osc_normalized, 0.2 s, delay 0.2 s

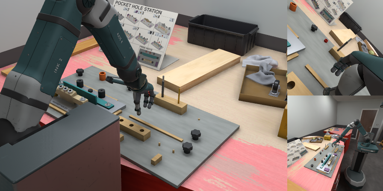R 154 -548 94, 1 0 -100, 13 -99 0, 41, tips 15 19 124, 24 75 125, 6 76 125. Base. Camera -537 294 779, 55 -67 -50, -77 -64 1

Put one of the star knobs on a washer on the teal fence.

[-0.279, -0.093, -0.020, 0.001, 0.002, -0.127, 0.03, 0.000, 0.000, 0.000, 0.000, 0.000, 0.000, 0.000, 0.000, 0.000, 0.000, 0.000, 0.000]
